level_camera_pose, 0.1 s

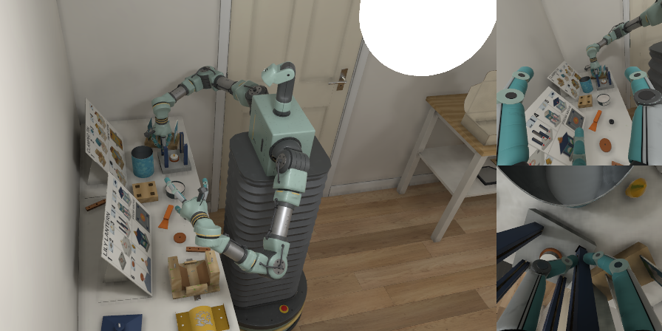R -298 1409 1748, 0 100 0, -30 0 95, 12, tips 0 -10 145, 14 8 146, -14 8 146. L -130 1123 1152, -42 7 90, 88 -22 43, 142, tips 0 82 147, 71 -41 147, -71 -41 147. Base. Camera 1491, 6 65 76, 100 -9 0
R425852687500600500470500595012t500500500i500500500m500500500 L467781538458507590588478543142t500500500i500500500m500500500 B500500500

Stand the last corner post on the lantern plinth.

R425853687501600498471503596000t500507496i480496490m519494490
